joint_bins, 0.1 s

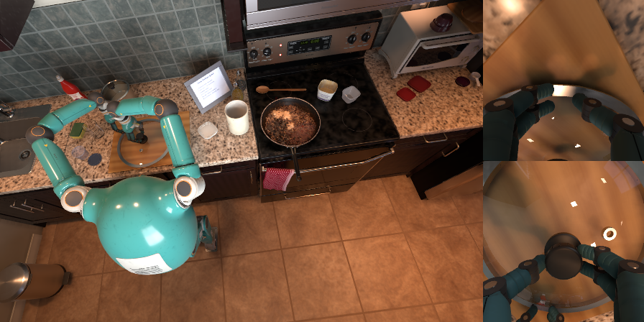R joints 137 25 -102 79 -55 74 94, 451 92 75, -1 -1 -100, -94 35 1, 34, tips 0 -27 145, 12 24 146, -12 25 146. L joints 124 61 -112 80 -53 73 -7, 549 207 31, -11 -14 -98, 77 -64 0, 21, tips 0 19 146, 12 -19 147, -12 -18 147. Torso joints 438. Base. Camera -285 -485 1124, 44 3 -90, -9 -99 -8

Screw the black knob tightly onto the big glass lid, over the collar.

129 128 127 128 129 127 138 38 128 128 128 128 128 128 128 128 128 128 128 128 128 128 128 128 43 128 128 128 128 128 128 128 128 128 128 128 128 128
